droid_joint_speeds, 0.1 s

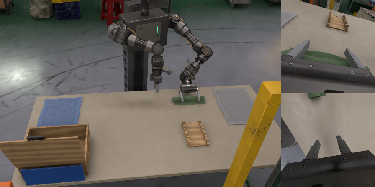R joints 114 14 -119 88 -68 14 91, 606 -159 117, 17 -6 -98, 94 -30 17, 51. L joints 60 24 -83 90 6 -49 -108, 720 61 37, 89 -28 -36, -30 -95 0, 109. Torso joints 641. Base. Camera 1887 -866 1259, -71 32 -63, 41 91 1

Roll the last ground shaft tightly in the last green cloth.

[0.00, 0.00, 0.00, 0.01, 0.00, 0.00, 0.00, 0.53, -0.02, 0.15, -0.08, 0.35, 0.19, -0.18, -0.13, 0.01, 0.000, 0.000, 0.000, 0.00]
